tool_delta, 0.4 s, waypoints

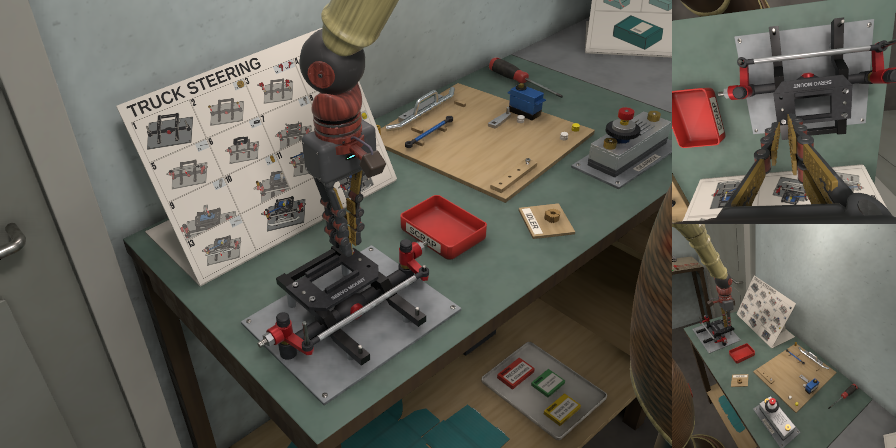R -30 653 819, 1 100 -1, -82 0 -57, 13. Base. Camera 1621, -4 61 79, 100 7 0

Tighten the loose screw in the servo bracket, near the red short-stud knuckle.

R500501505500500499500 B500500500
